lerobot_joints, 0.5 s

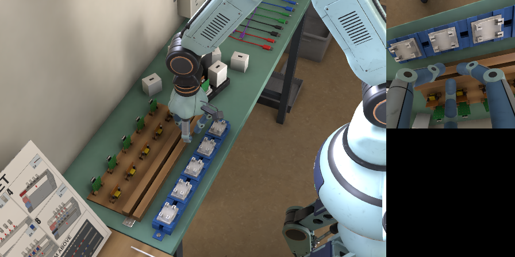R joints -3 23 117 0 35 -31, 410 23 73, -4 1 -100, 83 55 -3, 21, tips 0 -18 146, 16 10 146, -16 10 146. Torso joints 292. Base. Camera 215 805 1031, 15 -63 -76, -97 -23 0
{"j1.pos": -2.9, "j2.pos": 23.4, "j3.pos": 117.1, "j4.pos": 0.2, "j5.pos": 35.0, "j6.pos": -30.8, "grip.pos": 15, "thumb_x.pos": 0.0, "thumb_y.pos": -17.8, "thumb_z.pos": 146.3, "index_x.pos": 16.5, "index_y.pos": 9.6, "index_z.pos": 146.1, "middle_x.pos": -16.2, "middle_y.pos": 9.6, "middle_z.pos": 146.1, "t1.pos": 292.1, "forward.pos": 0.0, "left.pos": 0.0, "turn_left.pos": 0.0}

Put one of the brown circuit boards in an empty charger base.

{"j1.pos": -12.3, "j2.pos": 30.9, "j3.pos": 102.3, "j4.pos": -1.7, "j5.pos": 41.2, "j6.pos": 0.3, "grip.pos": 12, "thumb_x.pos": 0.0, "thumb_y.pos": -18.4, "thumb_z.pos": 146.5, "index_x.pos": 15.2, "index_y.pos": 8.7, "index_z.pos": 146.9, "middle_x.pos": -15.4, "middle_y.pos": 8.7, "middle_z.pos": 146.9, "t1.pos": 292.1, "forward.pos": 0.0, "left.pos": 0.0, "turn_left.pos": 0.0}
